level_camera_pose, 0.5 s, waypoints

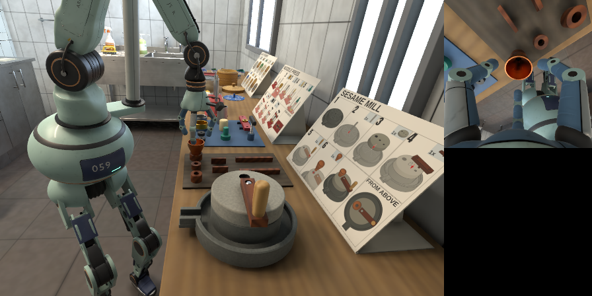R -71 323 751, 0 100 0, -89 0 -45, 75, tips 0 -46 147, 39 23 146, -39 23 147. Base. Camera 421, 2 44 90, 100 -5 0
R482581438500600500411500455075t500500500i500500500m500500500 B500500500

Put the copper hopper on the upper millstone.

R482587437500600500411500455075
